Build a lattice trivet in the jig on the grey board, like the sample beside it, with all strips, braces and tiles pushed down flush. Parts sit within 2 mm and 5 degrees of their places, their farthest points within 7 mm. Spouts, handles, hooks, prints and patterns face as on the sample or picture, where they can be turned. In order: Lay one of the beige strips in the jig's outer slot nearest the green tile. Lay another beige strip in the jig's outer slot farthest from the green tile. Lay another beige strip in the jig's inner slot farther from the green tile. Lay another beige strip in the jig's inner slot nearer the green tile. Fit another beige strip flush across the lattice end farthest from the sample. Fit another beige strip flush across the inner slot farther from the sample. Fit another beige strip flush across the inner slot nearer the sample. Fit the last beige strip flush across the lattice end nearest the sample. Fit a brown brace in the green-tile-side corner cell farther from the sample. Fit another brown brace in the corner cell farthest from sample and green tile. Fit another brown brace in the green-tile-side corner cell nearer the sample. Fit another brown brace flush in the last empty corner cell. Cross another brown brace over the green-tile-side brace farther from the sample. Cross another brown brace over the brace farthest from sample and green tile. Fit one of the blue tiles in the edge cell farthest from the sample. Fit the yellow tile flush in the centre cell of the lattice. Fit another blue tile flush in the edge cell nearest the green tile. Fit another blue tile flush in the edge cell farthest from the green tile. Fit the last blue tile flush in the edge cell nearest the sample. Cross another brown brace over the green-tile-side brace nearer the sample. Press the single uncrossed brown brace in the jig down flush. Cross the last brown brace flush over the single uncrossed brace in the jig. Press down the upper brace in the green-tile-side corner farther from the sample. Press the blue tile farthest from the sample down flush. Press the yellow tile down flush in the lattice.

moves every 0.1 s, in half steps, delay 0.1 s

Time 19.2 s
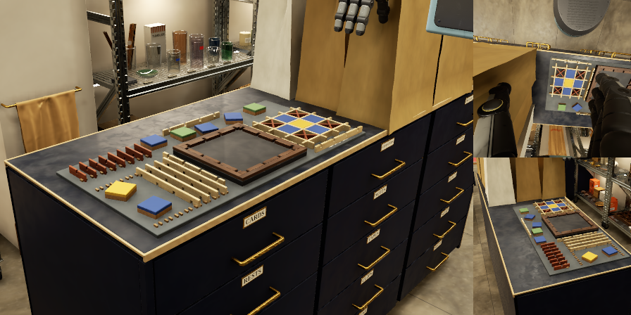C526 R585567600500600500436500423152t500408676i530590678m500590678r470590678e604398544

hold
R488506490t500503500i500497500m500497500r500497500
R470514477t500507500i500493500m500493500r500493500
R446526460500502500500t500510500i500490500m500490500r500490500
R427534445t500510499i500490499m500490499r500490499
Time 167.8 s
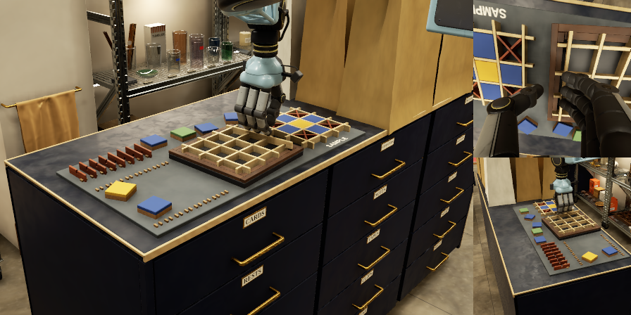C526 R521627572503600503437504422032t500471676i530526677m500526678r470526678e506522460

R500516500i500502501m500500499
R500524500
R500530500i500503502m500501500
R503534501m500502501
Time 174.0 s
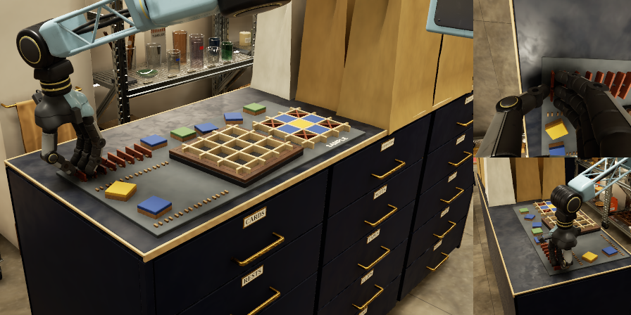C526 R414635519508599509568488572007t500484676i530514679m500514678r470514678e506526467

R498510501
R500510500
hold
hold
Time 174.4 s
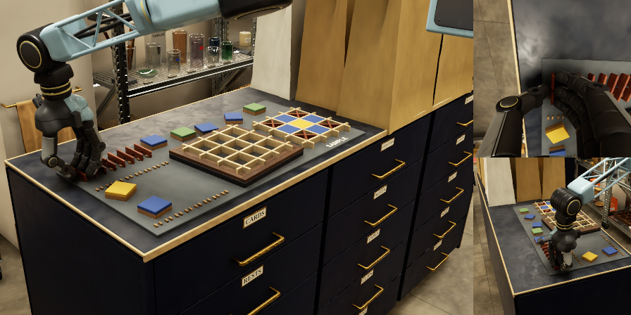C526 R414637520508599509568488572007t500484676i530514679m500514678r470514678e507527469

hold
R500500500500498500500
R500498500
hold
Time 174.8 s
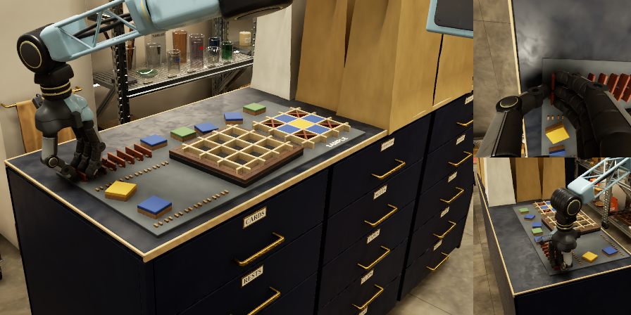C526 R414636520508599509568488573007t500484676i530514679m500514678r470514678e507527469

hold
hold
Rt500503500i500495499m500496500r500496499
Rt500504500i500494499m500495500r500494499
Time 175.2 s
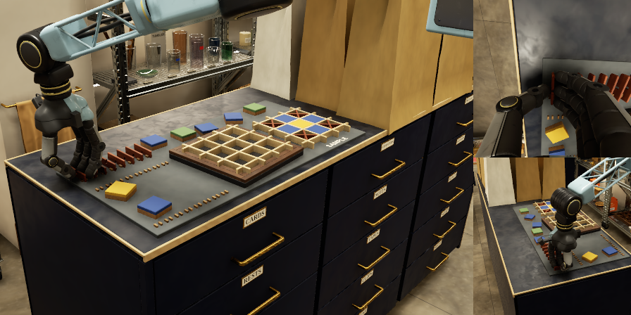C526 R414636520508599509568488573006t500484676i530513678m500514678r470514678e507527468

Rt500505500i500494500m500495500r500494500
Rt500501500i500499500m500498500r500499500
Rt500508496i500497498m500496498r500497498
Rt500516492i500492496m500492496r500492496
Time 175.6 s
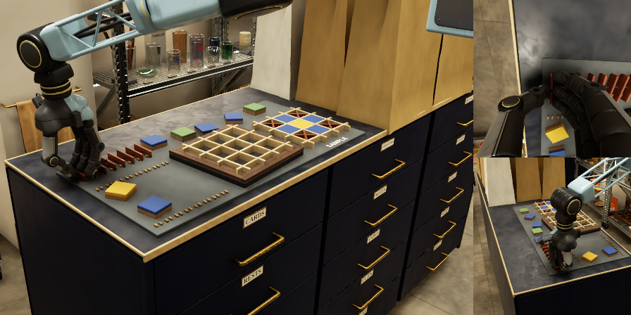C526 R414636520508599509568488573002t500486676i530510678m500511678r470511678e507527468

Rt500521489i500489495m500489495r500489495
hold
Ri500489495m500489495r500488495
hold
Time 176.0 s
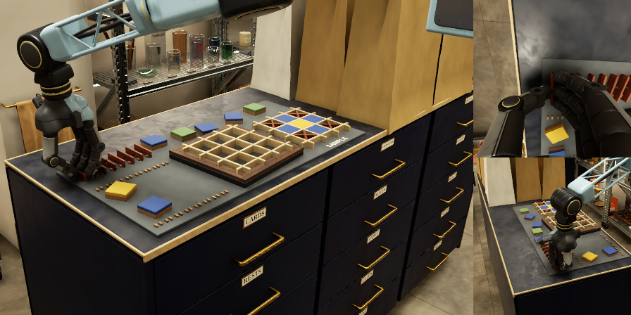C526 R414636520508599509568488573000t500488675i530510678m500510678r470511678e507527468

R501488497
R501472497e496486479
R513452504500504500500e493472459
R536442518499510498500e493458443
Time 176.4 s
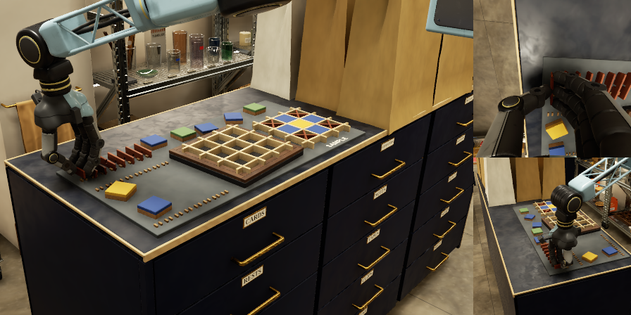C526 R414633519508599509568488573000t500488675i530510678m500510678r470511678e506525466

R566448529496518497500e497452432
R595470541495528496500e500462442
R613488550495534496500e502470452
R622496555496536493500e502476468
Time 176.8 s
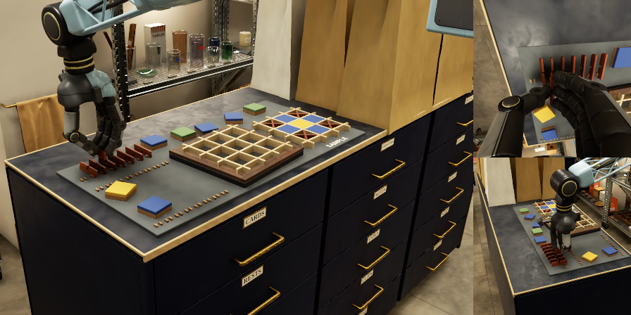C526 R429624526510599505578489562000t500488675i530510678m500510678r470511678e505517454

R626498553495536494500e501480479
R626500553495536494500e497482495
R626502553495536494500e498484501
R625502556495536494500e495486516
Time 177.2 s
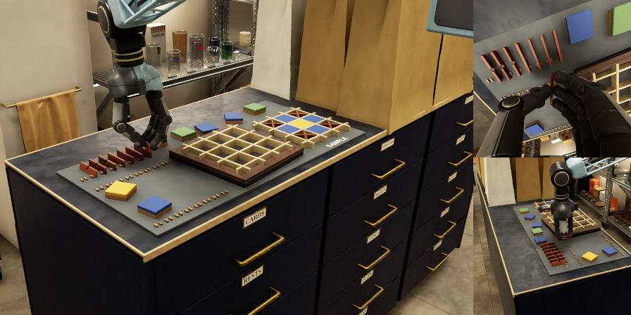C526 R457624537513599498592489538000t500488675i530510678m500510678r470511678e505511448

R621500553494536496500e495488521
R610500549494532496500e495488525
R591504541495526496500e496492527
R565510530498518496500e497500524
